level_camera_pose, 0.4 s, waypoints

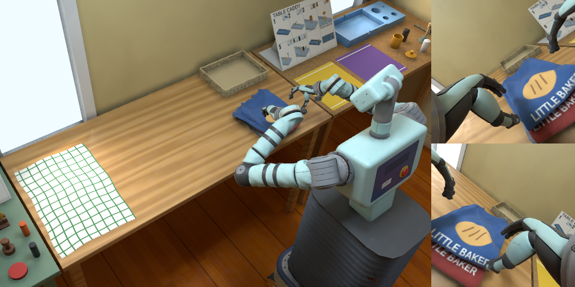R 436 1348 1521, -27 96 -4, -65 -15 74, 61, tips 12 3 105, 18 76 106, 3 77 105. L 315 1353 1411, 5 96 29, 65 19 -73, 51, tips 13 -8 104, 18 -71 106, 4 -71 105. Base. Camera 1491, 4 73 68, 100 -6 0
R609837630473596496435485574061t500500500i500500500m500500500 L579838603505596529565519427051t500500500i500500500m500500500 B500500500

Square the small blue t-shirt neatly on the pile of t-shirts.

R610841628468595502436477573062t500499500 L582842602498593536563529428050
